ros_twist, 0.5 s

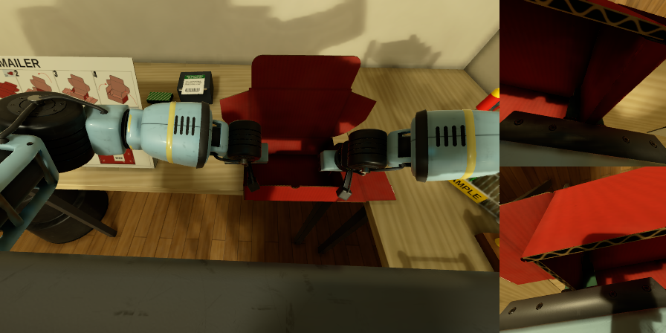R 525 -219 818, 42 1 -91, -3 100 -1, 4. L 534 27 826, 42 1 -91, -3 100 0, 10. Base. Head 2 56. Camera 166 4 1333, 57 2 -82, 4 -100 0

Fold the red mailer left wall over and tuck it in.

right_twist: {linear: {x: -0.002, y: 0.035, z: 0.016}, angular: {x: 0.00, y: 0.03, z: -0.01}}
right_gripper: {position: 0.005}
left_twist: {linear: {x: -0.005, y: 0.010, z: 0.027}, angular: {x: -0.01, y: 0.02, z: -0.01}}
left_gripper: {position: 0.008}
cmd_vel: {linear: {x: 0.000, y: 0.000}, angular: {z: -0.002}}
head: {pan: 0.00, tilt: 0.00}
